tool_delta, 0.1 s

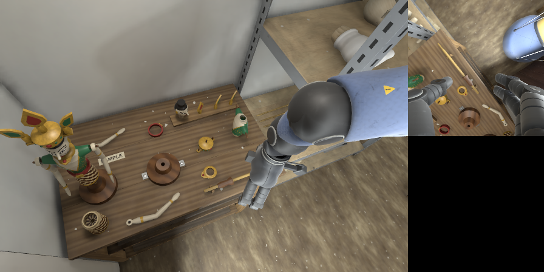R 189 620 212, 0 100 -1, -30 -1 -95, 90, tips 0 -63 177, 15 50 178, -15 50 178. Base. Camera 801, 8 87 49, 100 -9 0

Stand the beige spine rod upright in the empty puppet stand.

R497475535501500467481t500510500i500488500m500488500 B500500500
